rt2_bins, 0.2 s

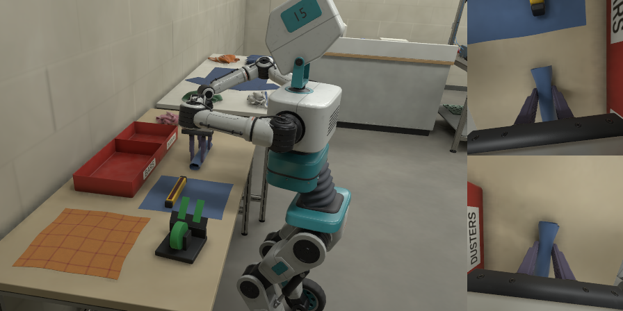R 522 -148 28, 0 0 -100, -97 -26 0, 32. L 485 -13 27, 0 0 -100, 97 26 0, 33. Base. Camera -272 1360 770, 36 -84 -42, -91 -41 5

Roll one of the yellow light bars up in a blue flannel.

0 128 128 128 128 128 128 197 128 128 128 128 128 128 194 128 128 128
